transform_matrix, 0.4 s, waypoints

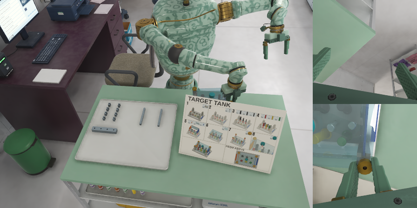R 565 61 115, 0 0 -100, 2 100 0, 22. L 428 378 231, 38 0 -92, 0 100 0, 110. Base. Camera 1312 -477 1056, -67 13 -73, 28 96 -8
right matrix: -1.000 0.016 -0.001 0.565 0.016 1.000 0.001 0.061 0.001 0.001 -1.000 0.115; gripper: 0.022
left matrix: -0.923 -0.003 0.384 0.428 -0.004 1.000 -0.003 0.378 -0.384 -0.004 -0.923 0.231; gripper: 0.110
base: 0.000 0.000 0.000

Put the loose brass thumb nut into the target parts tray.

right matrix: -0.654 -0.756 0.001 0.565 -0.756 0.654 0.000 0.061 -0.001 -0.001 -1.000 0.115; gripper: 0.000
